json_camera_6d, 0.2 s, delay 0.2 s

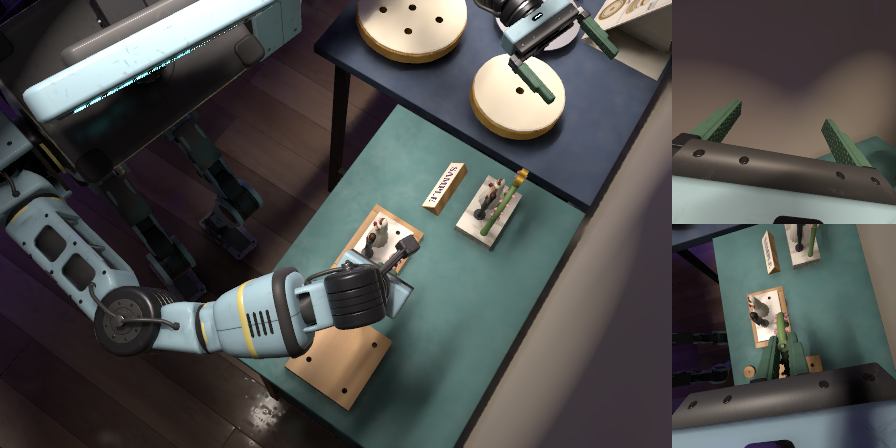R 79 80 1025, 26 -8 96, 83 53 -18, 13. L 379 -235 985, 57 79 -25, -81 58 0, 110. Base. Camera 1181, 4 -37 -93
{"right": {"position": [0.079, 0.080, 1.025], "rotation": [0.492, -0.847, -0.202, 0.831, 0.526, -0.181], "gripper": 0.013}, "left": {"position": [0.379, -0.235, 0.985], "rotation": [-0.141, -0.201, -0.969, -0.812, 0.584, -0.003], "gripper": 0.110}, "base": [0.000, 0.000, 0.000]}

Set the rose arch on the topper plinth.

{"right": {"position": [0.098, 0.004, 1.061], "rotation": [0.491, -0.847, -0.205, 0.831, 0.526, -0.182], "gripper": 0.000}, "left": {"position": [0.379, -0.235, 0.985], "rotation": [-0.142, -0.203, -0.969, -0.813, 0.583, -0.003], "gripper": 0.110}, "base": [0.000, 0.000, 0.000]}
